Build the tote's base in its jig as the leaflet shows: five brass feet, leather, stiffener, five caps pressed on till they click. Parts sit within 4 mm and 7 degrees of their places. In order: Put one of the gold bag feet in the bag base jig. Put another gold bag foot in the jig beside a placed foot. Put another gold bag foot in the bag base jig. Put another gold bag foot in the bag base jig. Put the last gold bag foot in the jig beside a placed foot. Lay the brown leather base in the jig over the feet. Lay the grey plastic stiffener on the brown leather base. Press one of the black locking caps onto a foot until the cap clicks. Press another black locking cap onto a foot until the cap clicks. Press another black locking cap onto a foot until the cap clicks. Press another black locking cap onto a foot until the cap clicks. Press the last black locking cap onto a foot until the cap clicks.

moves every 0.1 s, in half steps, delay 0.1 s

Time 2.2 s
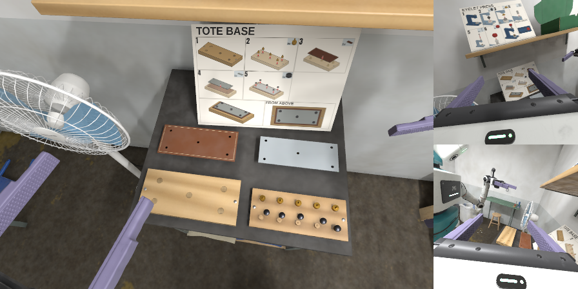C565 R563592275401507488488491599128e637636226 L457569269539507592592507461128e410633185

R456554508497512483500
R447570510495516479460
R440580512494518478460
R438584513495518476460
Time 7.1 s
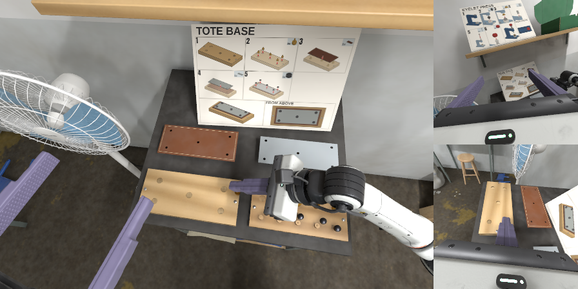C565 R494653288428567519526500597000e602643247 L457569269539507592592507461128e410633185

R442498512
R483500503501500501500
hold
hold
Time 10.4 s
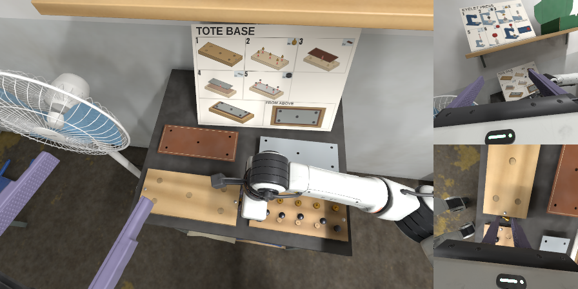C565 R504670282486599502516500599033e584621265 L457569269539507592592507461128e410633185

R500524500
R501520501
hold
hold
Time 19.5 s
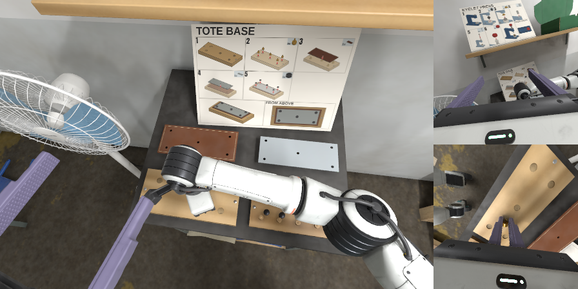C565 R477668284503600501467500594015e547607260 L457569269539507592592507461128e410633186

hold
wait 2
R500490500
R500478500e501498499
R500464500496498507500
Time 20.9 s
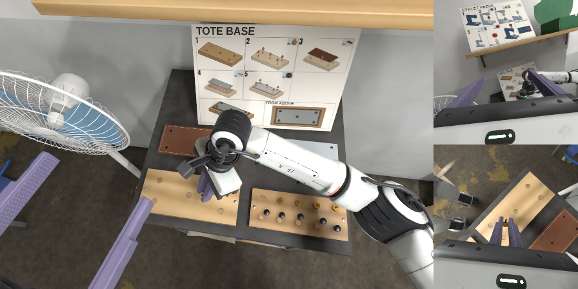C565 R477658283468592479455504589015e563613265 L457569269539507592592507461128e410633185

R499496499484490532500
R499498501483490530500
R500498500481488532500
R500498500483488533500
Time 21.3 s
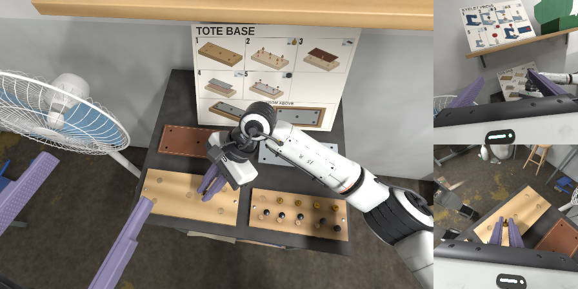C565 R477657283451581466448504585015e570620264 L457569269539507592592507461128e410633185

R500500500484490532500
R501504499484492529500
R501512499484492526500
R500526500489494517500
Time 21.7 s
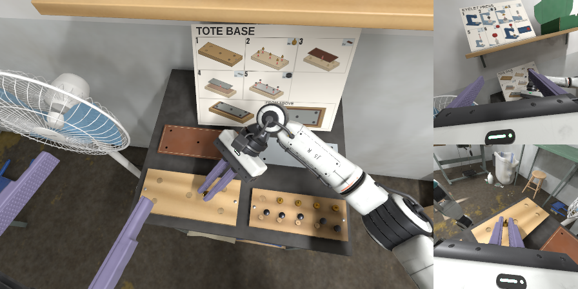C565 R477658283436559451440501580015e572625262 L457569269539507592592507461128e410633185

R500538500495496509500
R500534500
R500526500
R500514500
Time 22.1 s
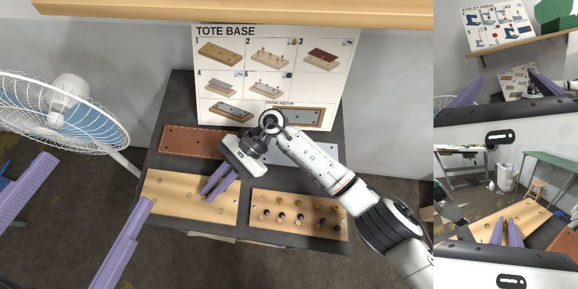C565 R477664283434553447438500578015e569627260 L457569269539507592592507461128e410633185

R500504500500500500512
hold
hold
hold
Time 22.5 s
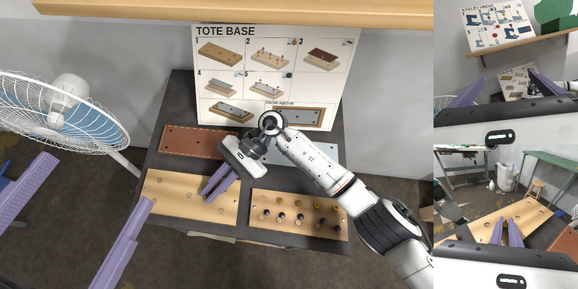C565 R477665283434553447437500578015e569628260 L457569269539507592592507461128e410633185

hold
hold
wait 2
R500490500
R500478500500502500500
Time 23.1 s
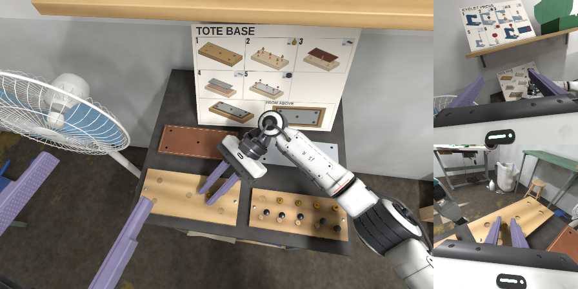C565 R477665283434553447437500578027e568628260 L457569269539507592592507461128e410633185

R501464501501508499500
R501460501501516499500
R500470503501526496500
R500484503501534493500e556534484
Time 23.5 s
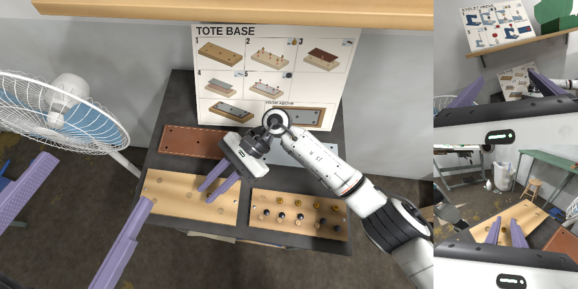C565 R477659283431554452443500582027e574629260 L457569269539507592592507461128e410633185

R501494501501538493500
R502500504501538493500
R502500504501536493500
R502500504500536494500
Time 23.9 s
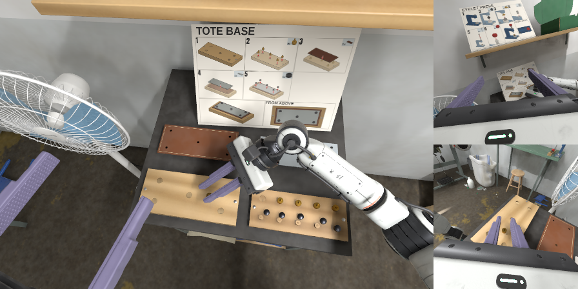C565 R478657284424559473467501594027e586635257 L457569269539507592592507461128e410633186

R503500503501538496500
R503502503503538494500
R500506503501534493500
R500512503500530494500
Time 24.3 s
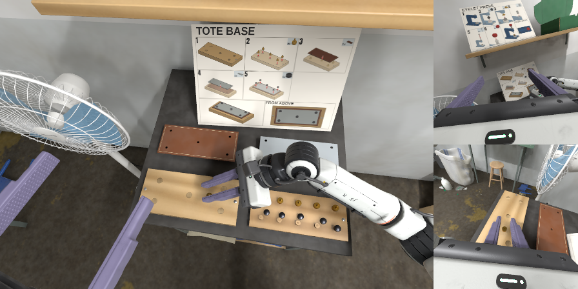C565 R478657285422563496495500600027e594638254 L457569269539507592592507461128e410633186

R501526501501522496500
R501536501501512499500
R500534500
R500524500
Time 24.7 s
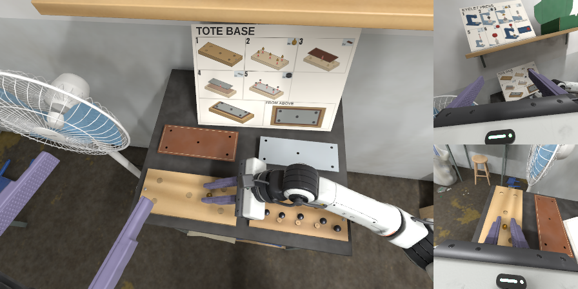C565 R478661285425565509512499599027e595640252 L457569269539507592592507461128e410633186

R500512500
hold
hold
hold
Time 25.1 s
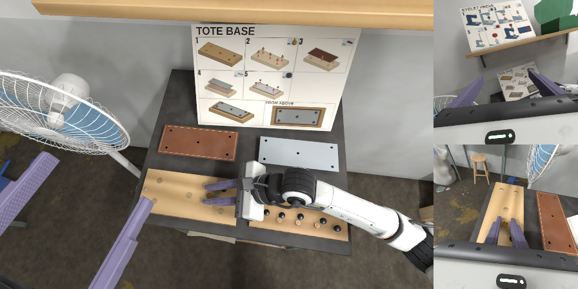C565 R478665285425565510512500599027e596642251 L457569269539507592592507461128e410633186

hold
R500500500500500500473
hold
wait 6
R500488500
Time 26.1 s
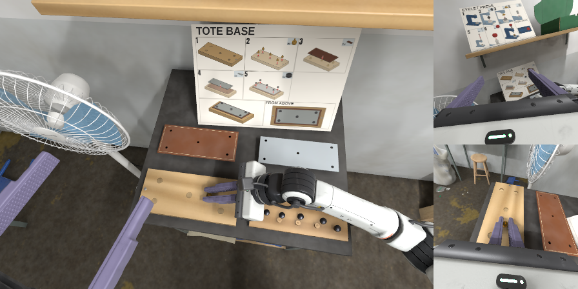C565 R478665285425565510512500599015e596642251 L457569269539507592592507461128e410633186

R499476501
R490462505
R478454506
R454462514
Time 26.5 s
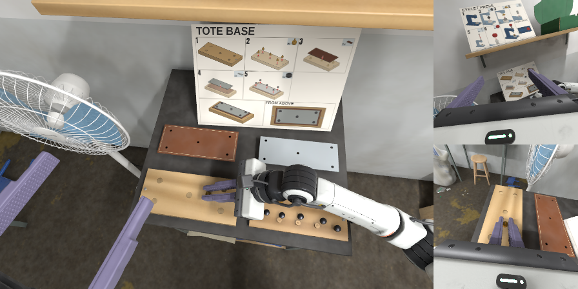C565 R478662286425565510512500599015e594640253 L457569269539507592592507461128e410633186

R431478523
R415490530
R409496533
R409500533
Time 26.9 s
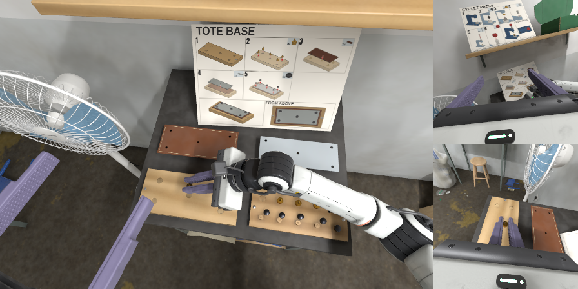C565 R464655290425566509512500599015e580635257 L457569269539507592592507461128e410633186

R413504531
R427508525
R448514517
R472524512
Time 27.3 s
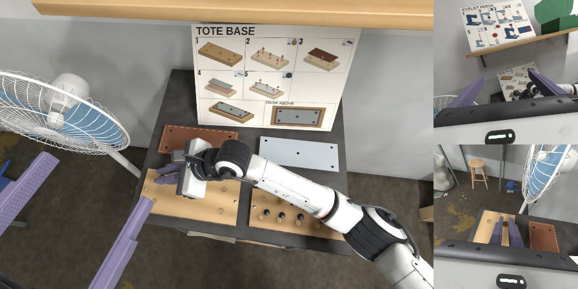C565 R445656296425566509512500599015e561629258 L457569269539507592592507461128e410633186

R489534506
R499532501
R500524500
R500512500
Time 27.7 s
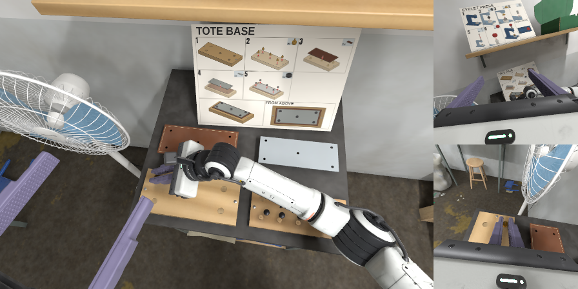C565 R441662298425565509512500599015e557629256 L457569269539507592592507461128e410633186

hold
hold
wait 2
R500506500
R500510500
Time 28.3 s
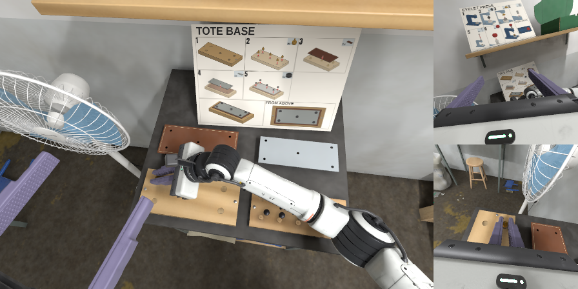C565 R441663298425565510512500599015e557630256 L457569269539507592592507461128e410633186

R501514499
R501514499500500500512
hold
hold
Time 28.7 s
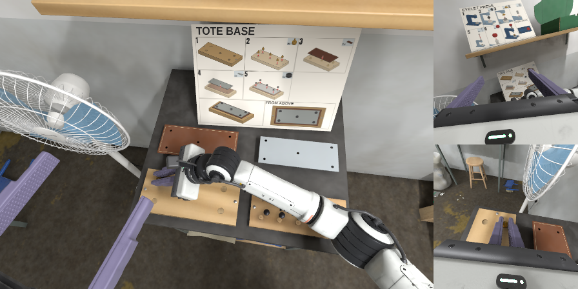C565 R441666298425565510512500599015e558631255 L457569269539507592592507461128e410633186

hold
hold
hold
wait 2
R500490500e494500497
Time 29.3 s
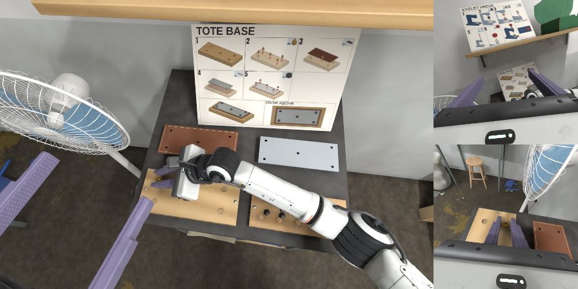C565 R441666298425565510512500599027e558631255 L457569269539507592592507461128e410633186

R500478500
R508458497499502499500
R525446496
R552452491500504500500
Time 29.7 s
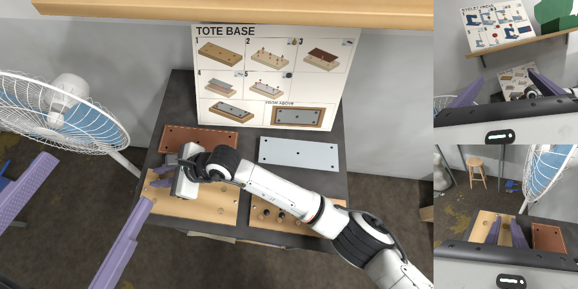C565 R442661297425565510513500599027e558630256 L457569269539507592592507461128e410633185

R575464488500504500500
R590480483499504499500
R597490481499504499500
R601496480499504499500
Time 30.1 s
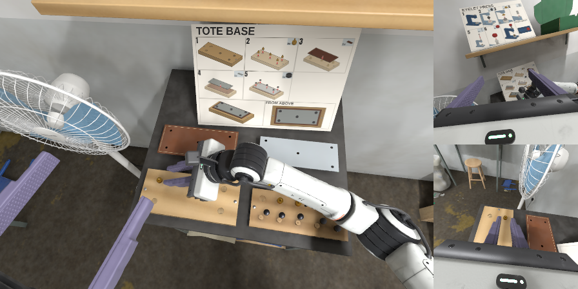C565 R454653295425566512516500599027e573632258 L457569269539507592592507461128e410633185

R603496481499504499500
R603498481499504499500e590514480
R601502480497504497500
R601504480497504497500
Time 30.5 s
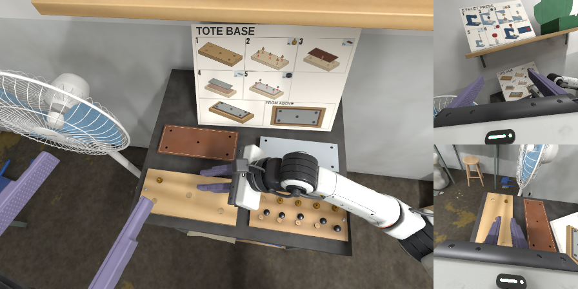C565 R477651291426566515520499598027e594636255 L457569269539507592592507461128e410633185

R603504481499504499500
R603504481499504499500
R600506481499504499500
R600510481
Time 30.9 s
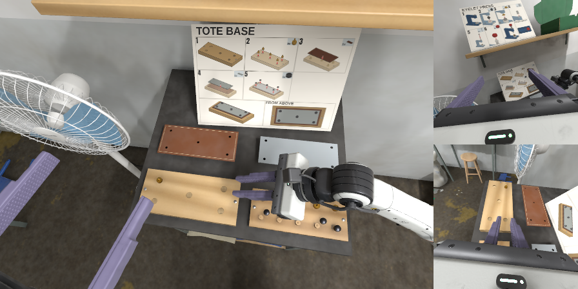C565 R502652287428567518524500597027e615635248 L457569269539507592592507461128e410633185

R597516481499504499500
R580530485
R556544490500504497500
R531554496
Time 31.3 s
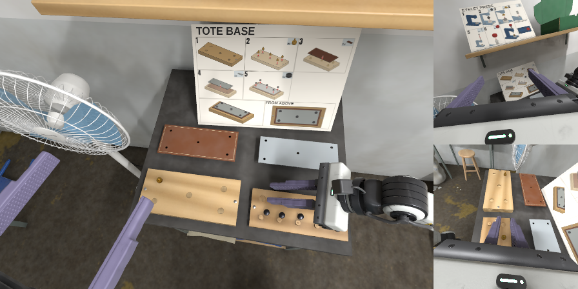C565 R522656283429568520527500596027e635629236 L457569269539507592592507461128e410633185

R513556498
R504544498
R500526500
R500512500
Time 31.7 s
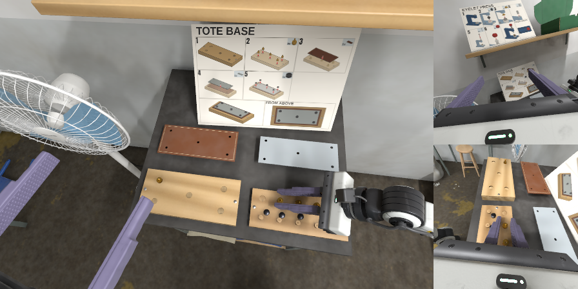C565 R527666282430568521528500596027e639629231 L457569269539507592592507461128e410633185

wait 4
R500500500500500500473
hold
hold
hold
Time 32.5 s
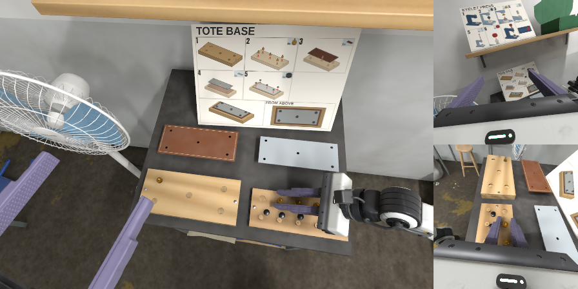C565 R527668282430568521528500596027e638630231 L457569269539507592592507461128e410633185

hold
hold
hold
hold
R500490500
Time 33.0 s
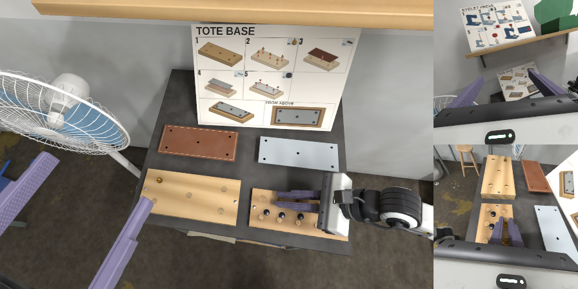C565 R527668282430568521528500596015e638630231 L457569269539507592592507461128e410633185

R497476500
R489456500500498500500
R475440501500496500500
R449442502500492500500
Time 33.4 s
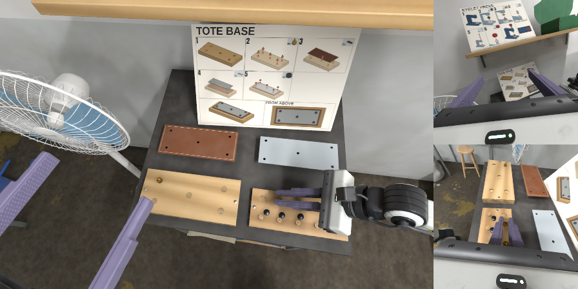C565 R526663282430568520528500596015e638629232 L457569269539507592592507461128e410633185

R422454501500490500500
R405472501500490500500
R398484503500490500500
R397492502499492501500
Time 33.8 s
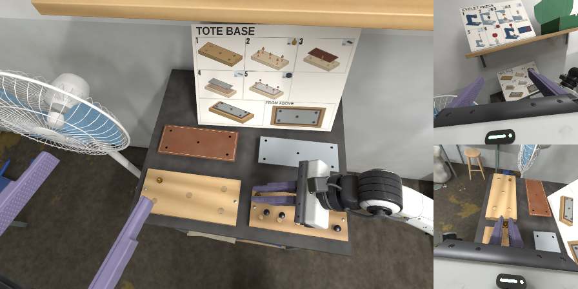C565 R507653282429569515520500598015e623633244 L457569269539507592592507461128e410633185

R395494500501492501500
R395496500501490501500
R395498500501490501500
R397502502501490501500
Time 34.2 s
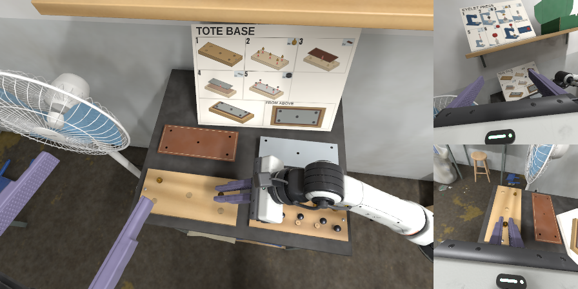C565 R484652282428569509513501599015e601636254 L457569269539507592592507461128e410633185

R397502502501490501500
R397504502501492501500
R395506503501492501500
R398506503500490500500
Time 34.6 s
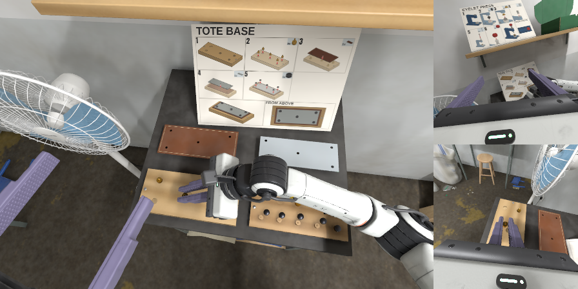C565 R461652282427569503505500600015e579634258 L457569269538507592592507461128e410633185

R401508503500490500500
R418514503500492503500
R442520503500494503500
R470532502501496501500
